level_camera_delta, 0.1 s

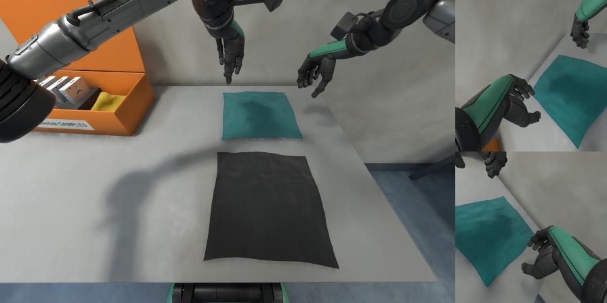R 238 245 414, 1 100 -1, -34 1 94, 39, tips 15 20 124, 21 74 125, 4 74 125, -13 74 122, -28 76 109. L 13 208 425, -2 100 1, -34 0 -94, 39, tips 15 -20 125, 21 -74 125, 4 -74 125, -13 -74 122, -27 -76 109. Base. Head 0 38. Camera 369, 0 80 60, 100 0 0

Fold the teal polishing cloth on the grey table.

R497510504500500500501t500500500i500500500m500500500r500500500l500500500 L501513502500500500501t500500500i500500500m500500500r500500500l500500500 B500500500 E501500
